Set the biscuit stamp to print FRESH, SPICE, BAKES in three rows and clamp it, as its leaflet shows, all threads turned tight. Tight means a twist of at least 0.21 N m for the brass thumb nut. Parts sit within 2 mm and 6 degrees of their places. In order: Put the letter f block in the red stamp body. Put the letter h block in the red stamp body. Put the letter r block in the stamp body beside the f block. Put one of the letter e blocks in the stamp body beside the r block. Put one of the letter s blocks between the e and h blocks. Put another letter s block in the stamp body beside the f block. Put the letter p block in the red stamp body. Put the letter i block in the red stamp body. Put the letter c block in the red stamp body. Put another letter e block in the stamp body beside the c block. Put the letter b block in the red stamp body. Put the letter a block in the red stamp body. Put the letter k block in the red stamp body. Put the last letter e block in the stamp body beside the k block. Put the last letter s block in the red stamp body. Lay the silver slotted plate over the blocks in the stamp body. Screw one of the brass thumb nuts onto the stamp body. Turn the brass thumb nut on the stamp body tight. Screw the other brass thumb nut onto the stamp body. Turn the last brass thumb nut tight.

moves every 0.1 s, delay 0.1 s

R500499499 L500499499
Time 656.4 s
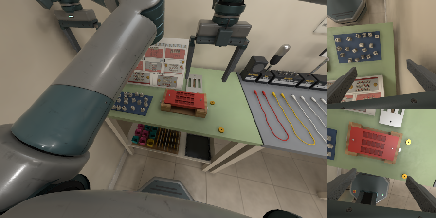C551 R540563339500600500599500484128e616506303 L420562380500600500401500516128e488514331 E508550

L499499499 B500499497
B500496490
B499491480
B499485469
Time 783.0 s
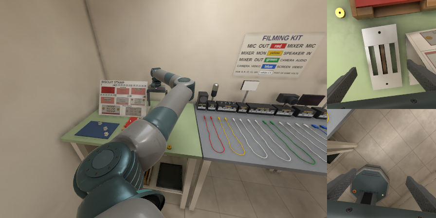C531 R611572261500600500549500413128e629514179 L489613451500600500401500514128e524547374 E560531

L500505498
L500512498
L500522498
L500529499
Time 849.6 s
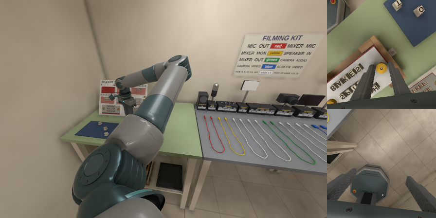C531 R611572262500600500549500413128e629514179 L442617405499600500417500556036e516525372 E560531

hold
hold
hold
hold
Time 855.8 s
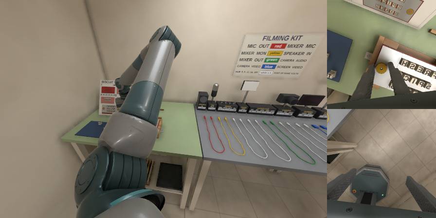C531 R611572262500600500549500413128e629514179 L442617405500600500589500546036e501501367 E560531

L499499499500429500500
L499499499500429500500e520528507
L500499498500429500500
L500499498500429500500
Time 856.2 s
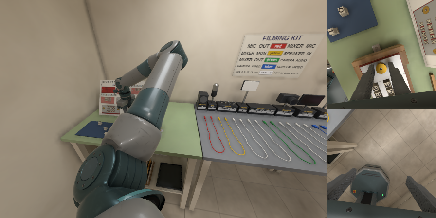C531 R611572262500600500549500413128e629514179 L442617405500600500525500597036e509512370 E560531

L500498498500430500500
L499499499500440500500
L500499499500452500500
L499499499500471500500
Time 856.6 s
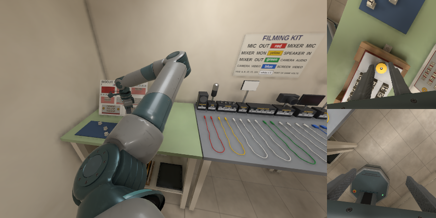C531 R611572262500600500549500413128e629514179 L442617405500600500449500586036e514520371 E560531

L500498498500486500500
hold
L500499499
hold
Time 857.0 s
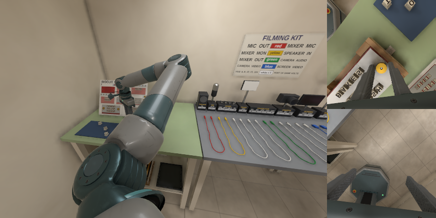C531 R611572262500600500549500413128e629514179 L442616405500600500434500575036e515523372 E560531

L499499499500501500482
L499499498500503500500
L499499498500507500500e499495499
L500499498501516500500
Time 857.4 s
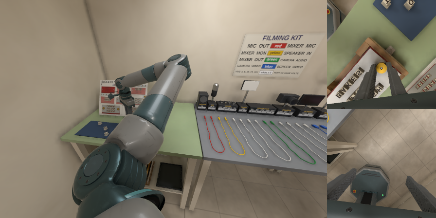C531 R611572262500600500549500413128e629514179 L442617405500600500437500577027e515523372 E560531

L500499498500528500500
L500499498500544500500
L499499498500558500500
L499499499500567500500
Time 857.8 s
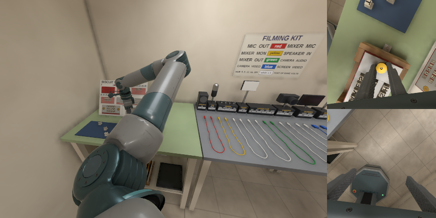C531 R611572262500600500549500413128e629514179 L442617405500600500476500597027e513518371 E560531

L499499499500570500500e483474494
L499499499500571499500
L499499499500571499500
L499499499500572499500
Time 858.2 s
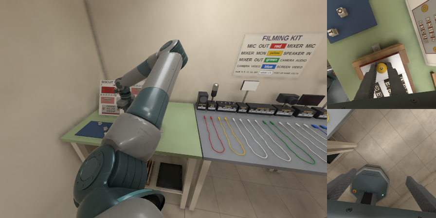C531 R611572262500600500549500413128e629514179 L442617405500600500547500588027e509511370 E560531

L500499499500572500500
L500499499501571500500
L500499499501571500500
L500499499500571499500e467472489
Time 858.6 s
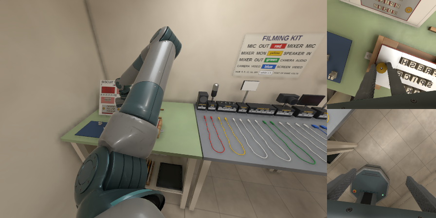C531 R611572262500600500549500413128e629514179 L442617405500600500597500523027e501502367 E560531

L500499499500571499500
L500499499500571499500
L500499499500571499500
L500499499500571499500
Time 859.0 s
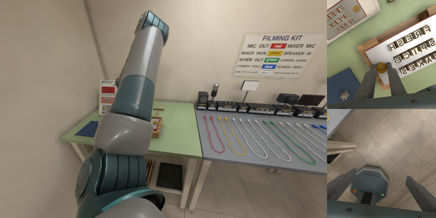C531 R611572262500600500549500413128e629514179 L442617405499600500575501434027e486490362 E560531

L500499499500571499500
L500499499500571499500
L500499499499571499500
L500499499499571499500
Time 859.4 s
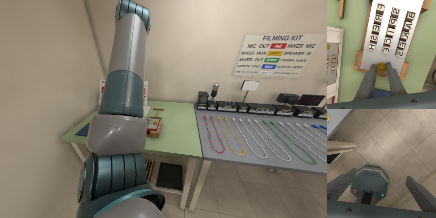C531 R611572262500600500549500413128e630514179 L442617405499600500511500401027e475486359 E560531

L501499499499569499500
L501498499499560499500
L500498498500548499500
L500498498500529499500
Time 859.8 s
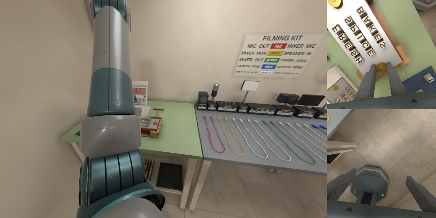C531 R611572262500600500549500413128e630514179 L442617405500600500433500426027e459483355 E560531

L500498498500514500500
hold
hold
hold
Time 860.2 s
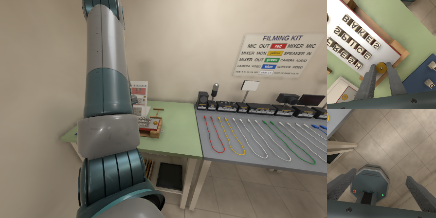C531 R611572262500600500549500413128e630514179 L442617405500600500424500434027e457482354 E560531

L500498498500497500510e506501503
L500498498500493500509e508501503
L500499498500483500500
L500499499500472500500
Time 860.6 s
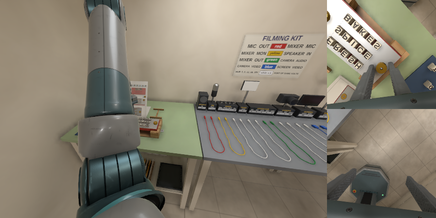C531 R611572262500600500549500413128e630514179 L442617405500600500428500431036e458482354 E560531

L499499499500456500500
L499499499500442500500e535506510
L499499499500433500500
L500499499501430500500
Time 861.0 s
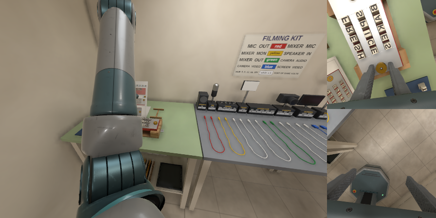C531 R611572262500600500549500413128e630514179 L442617405500600499483499401036e469484357 E560531

L500498499501429500500
L500499499501429500500
L499499499500429500500e545520514
L500499499500429500500
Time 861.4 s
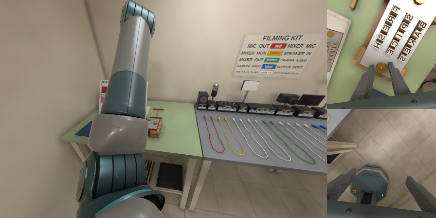C531 R611572262500600500549500413128e629514179 L442617405500600500554500416036e479487360 E560531

L500499499500429500500
L500499499501429500500
L499499499501429500500
L499499498501429500500
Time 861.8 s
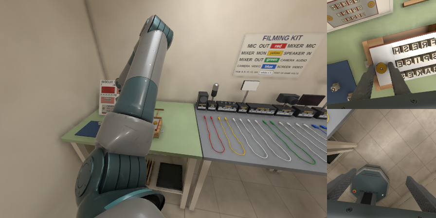C531 R611572262500600500549500413128e629514179 L442617405500600500600500495036e496497365 E560531

L499499499500429500500
L500499499500430500500
L500499499500430500500
L500499499500429500500
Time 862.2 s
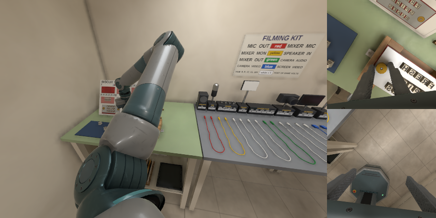C531 R611572262500600500549500413128e629514179 L442617405500600500570500571036e506508368 E560531

L499499498500429500500e520527507
L499498499500429500500
L500499498500429500500
L500499499500430500500
